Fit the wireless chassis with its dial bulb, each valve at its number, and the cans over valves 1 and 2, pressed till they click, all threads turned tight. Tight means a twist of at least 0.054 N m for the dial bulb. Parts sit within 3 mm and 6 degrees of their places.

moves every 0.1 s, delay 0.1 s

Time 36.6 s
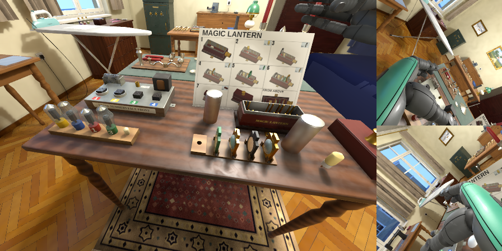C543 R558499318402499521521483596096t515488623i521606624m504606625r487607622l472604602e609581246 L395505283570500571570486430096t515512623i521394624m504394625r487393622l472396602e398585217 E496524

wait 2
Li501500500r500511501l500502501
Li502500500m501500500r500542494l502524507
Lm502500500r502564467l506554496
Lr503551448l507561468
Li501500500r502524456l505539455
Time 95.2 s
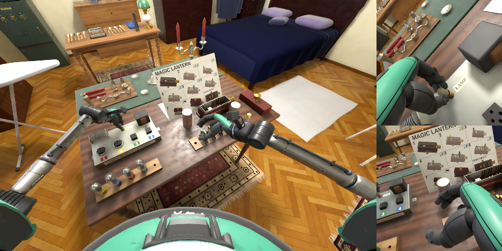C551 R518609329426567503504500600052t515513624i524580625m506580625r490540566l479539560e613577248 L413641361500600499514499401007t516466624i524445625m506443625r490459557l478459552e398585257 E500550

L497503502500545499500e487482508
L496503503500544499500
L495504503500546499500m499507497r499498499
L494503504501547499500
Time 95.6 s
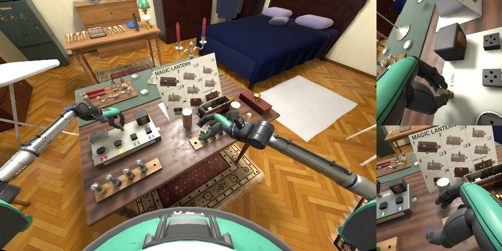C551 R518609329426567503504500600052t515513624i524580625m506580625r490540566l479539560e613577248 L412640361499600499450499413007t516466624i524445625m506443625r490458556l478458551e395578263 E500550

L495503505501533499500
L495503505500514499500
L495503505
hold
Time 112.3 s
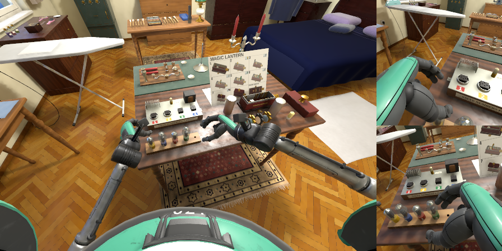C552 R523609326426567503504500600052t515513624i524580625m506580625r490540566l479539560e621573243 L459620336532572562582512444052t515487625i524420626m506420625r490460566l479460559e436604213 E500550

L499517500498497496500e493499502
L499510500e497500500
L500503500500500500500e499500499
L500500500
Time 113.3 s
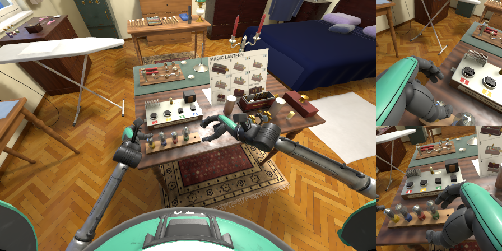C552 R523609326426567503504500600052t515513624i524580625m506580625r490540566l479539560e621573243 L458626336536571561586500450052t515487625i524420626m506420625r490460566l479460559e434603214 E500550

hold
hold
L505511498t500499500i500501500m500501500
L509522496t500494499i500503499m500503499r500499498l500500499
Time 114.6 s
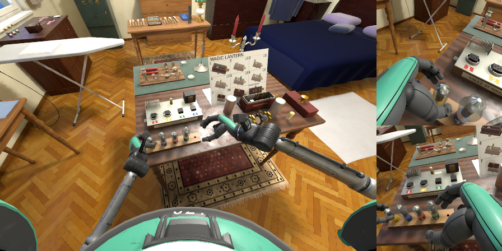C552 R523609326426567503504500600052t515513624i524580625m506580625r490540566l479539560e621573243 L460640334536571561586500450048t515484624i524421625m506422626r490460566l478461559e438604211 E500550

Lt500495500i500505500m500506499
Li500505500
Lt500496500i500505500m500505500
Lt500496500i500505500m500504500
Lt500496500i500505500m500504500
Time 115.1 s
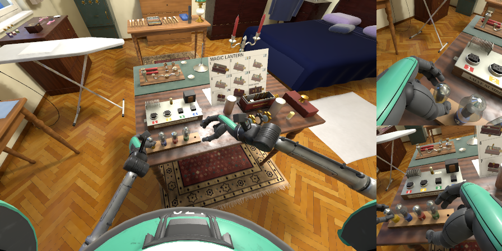C552 R523609326426567503504500600052t515513624i524580625m506580625r490540566l479539560e621573243 L460640334536571561586500450037t515480624i524427625m506428625r490460566l478461559e438604211 E500550

Lt500496500i500505500m500504500
Lt500496500i500505500m500504500
Lt500496500i500505500m500504500
Lt500501500i500505500m500499500
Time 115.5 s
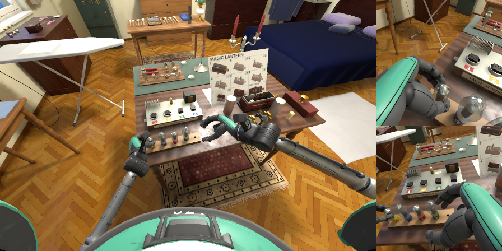C552 R523609326426567503504500600052t515513624i524580625m506580625r490540566l479539560e621573243 L460640334536571561586500450028t515476625i524433625m506432625r490460566l478461559e438604211 E500550

Lt500496499i500501499m500501499
Lt501491498i499502499m500503499r500500498l500499498
Lt501487497i499503499m500505499r500500497l501500497
Lt501491498i499503499m500504499l501499497
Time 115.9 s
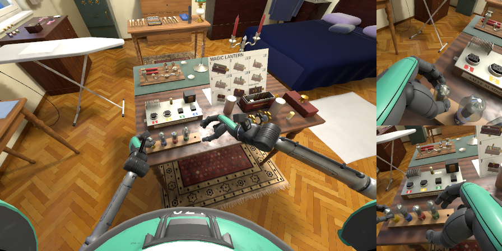C552 R523609326426567503504500600052t515513624i524580625m506580625r490540566l479539560e621573243 L460640334536571561586500450027t515476624i524434625m506433625r490460566l478461559e438604211 E500550

L500499500i500504499r500500497l501499497
L500495500r500500497e495500501
L500489500i500505499l500500498
L500482501m500505498r500500497l500500498
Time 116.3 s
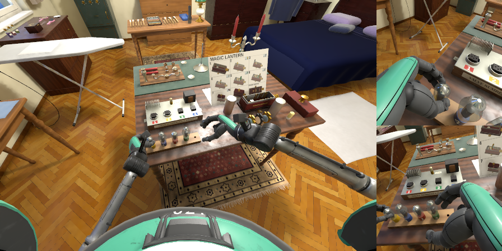C552 R523609326426567503504500600052t515513624i524580625m506580625r490540566l479539560e621573243 L460639334536571561586500450026t515474624i524434625m506433625r491460562l479460555e438603211 E500550

L501477504l500500498
L504475518t500491498r499500497l500499498e496503522
L509475534i499504499r499499497l500499498e494505542
L512478548t501490498e501505556
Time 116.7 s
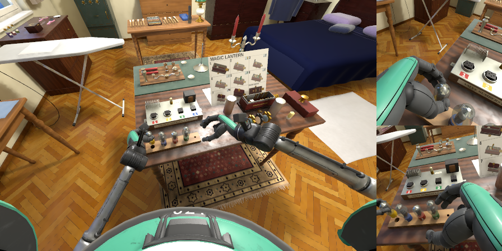C552 R523609327426567503504500600052t515513624i524580625m506580625r490540566l479539560e621573243 L461630338536571561587500450026t515475624i524434625m506433625r490460559l479460553e436604216 E500550

L515482556i499505499l500499499e502501564
L516484559t501489498m500505499r500499499e502494567
L515484559500499500500r500498499e503488566
L516484558e503481564
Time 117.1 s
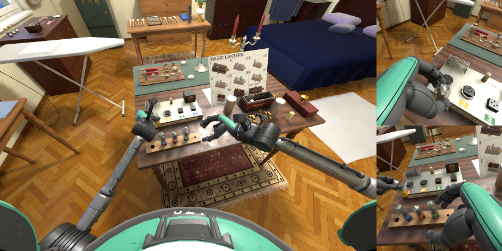C552 R523609326426567503504500600052t515513624i524580625m506580625r490540566l479539560e621573243 L467623360535571561587500450026t515475624i524434625m506433625r490459557l478458551e437604241 E500550

L515486555m499506498e503476560
L511495545e503477546
L508507531e502482531
L505516516e499489517
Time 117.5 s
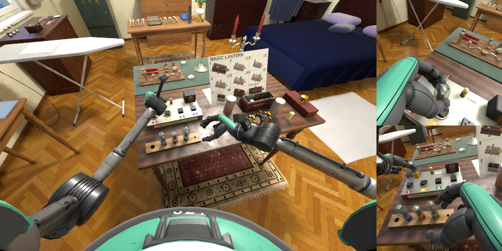C552 R523609326426567503504500600052t515513624i524580625m506580625r490540566l479539560e621573243 L472618383534571562587500451026t515474624i524434625m506433625r490457556l478458551e439595266 E500550

L501518504e498496505
L500512499e499500499
L500504499
hold
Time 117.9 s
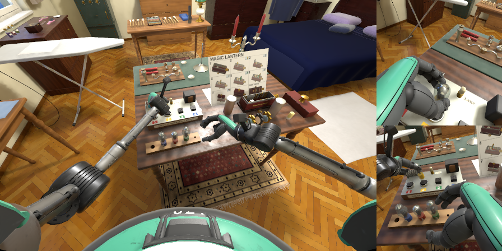C552 R523609326426567503504500600052t515513624i524580625m506580625r490540566l479539560e621573243 L473624387534571562587500451026t515474624i524434625m506433625r490457556l478458551e439592271 E500550

hold
L503500498499490500500e508496508
L504500497498479500500
L505500497498475501500e532491517
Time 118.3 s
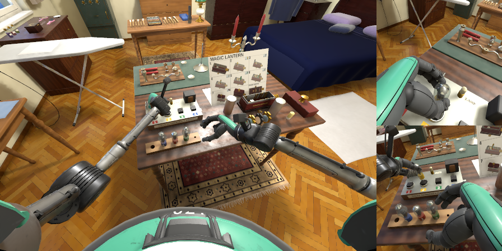C552 R523609326426567503504500600052t515513624i524580625m506580625r490540566l479539560e621573243 L474624387531571563590500456026t515474624i524434625m506433625r490457556l478458551e440592272 E500550

L506501497498475501500e536487518
L506501497498476501500e536483519
L506502497497479501500e531479520
L503501498498487501500e518484514
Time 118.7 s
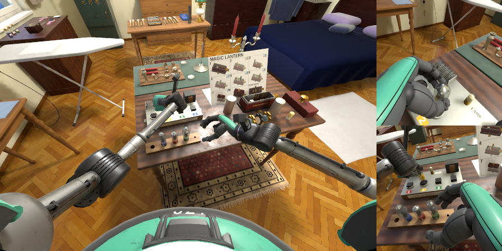C552 R523609327426567503504500600052t515513624i524580625m506580625r490540566l479539560e621573243 L474625386506573568600500491026t515474624i524434625m506433625r490457556l478458551e454587279 E500550

hold
L499500499
hold
hold
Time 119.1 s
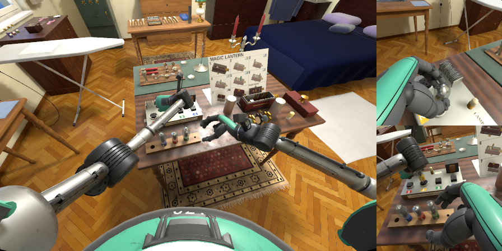C552 R523609326426567503504500600052t515513624i524580625m506580625r490540566l479539560e621573243 L475625386497574567600501503026t515474624i524434625m506433625r490457556l478458551e459583282 E500550

hold
L499499501500501500500
L498499502500502500500
L498501502
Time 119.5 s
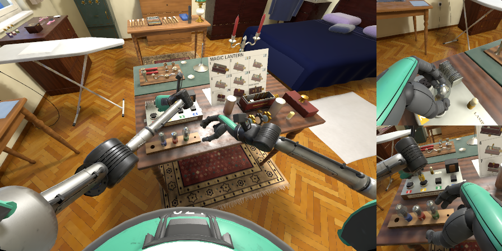C552 R523609326426567503504500600052t515513624i524580625m506580625r490540566l479539560e621573243 L475625386498574567600501502026t515474624i524434625m506433625r490457556l478458551e458583282 E500550

L499502501e496499502
L501503500e496498503
L500504500e497498502
L500504500e499498501
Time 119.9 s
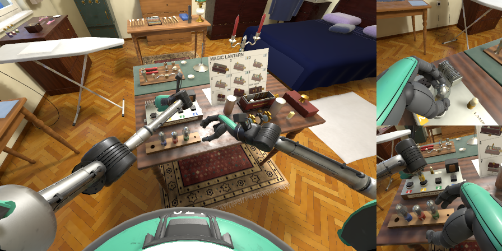C552 R523609326426567503504500600052t515513624i524580625m506580625r490540566l479539560e621573243 L474626386499574567600501501026t515474624i524434625m506433625r490457556l478458551e457582283 E500550

L500504500
L500504499
L500504499
L500505499
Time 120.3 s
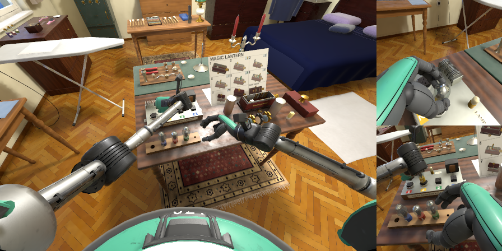C552 R523609326426567503504500600052t515513624i524580625m506580625r490540566l479539560e621573243 L474628386499574567600501501026t515474624i524434625m506433625r490457556l478458551e457582283 E500550

L500504500
L500502500
hold
hold
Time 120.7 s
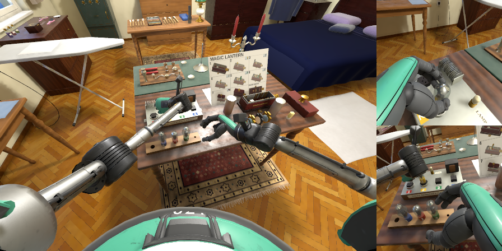C552 R523609326426567503504500600052t515513624i524580625m506580625r490540566l479539560e621573243 L474629386499574567600501501026t515474624i524434625m506433625r490457556l478458551e457582283 E500550

hold
L500502500t501481495i498510497m500510496r500500501
Lt502469489i498516495m500515493l500500501
L500504500t503466487i498517494m500517493
L500507500t503466486i498517494r500500499l501500500
L500509500i497517494m499517493l500500499
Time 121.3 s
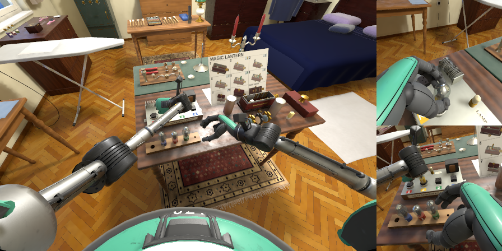C552 R523609327426567503504500600052t515513624i524580625m506580625r490540566l479539560e621573243 L474630387499574567600501501024t516474624i524435625m507434624r490457557l478458552e458582283 E500550

L500511500
L500513500t501467487e499497502
L499514500e498497503
L498514500t502466486m499516494e500498501
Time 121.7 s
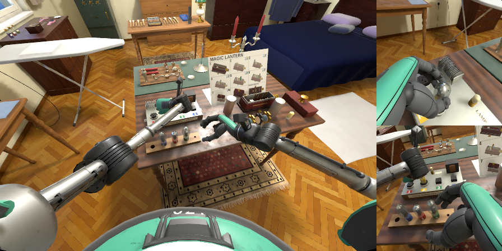C552 R523609327426567503504500600052t515513624i524580625m506580625r490540566l479539560e621573244 L475630387499573568600501501023t517473624i525435625m507434624r490457556l478458551e458582285 E500550

hold
L499513501
hold
hold
L499509501t501470489i497516495m498515495r500499500
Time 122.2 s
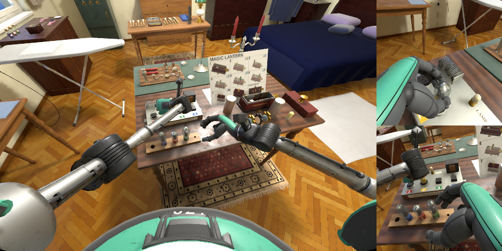C552 R523609327426567503504500600052t515513624i524580625m506580625r490540566l479539560e621573244 L474631387498573568600501501023t518473624i525435625m507434624r490457556l478458551e457581285 E500550

L499505501t500477493i497512497m498511497
L499502501t499483495i498509498m499509498
L499501501t499486497i498507498m500507499
L499500501t500489497i499506498m500506498
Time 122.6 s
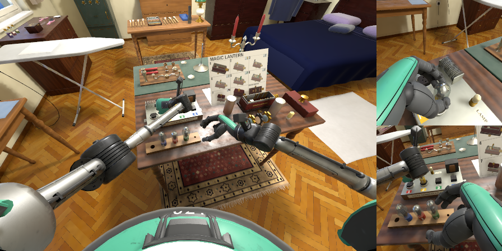C552 R523609327426567503504500600052t515513624i524580625m506580625r490540566l479539560e621573243 L474630386499574567600501501024t517473624i524434626m506433625r490457556l478458551e457581284 E500550

L499499501t500491498i499505499m500505499
L499497501t500492498i499504499m500504499
L500496501i499503499
L500496500t501493499m500503499r500501501l501500501
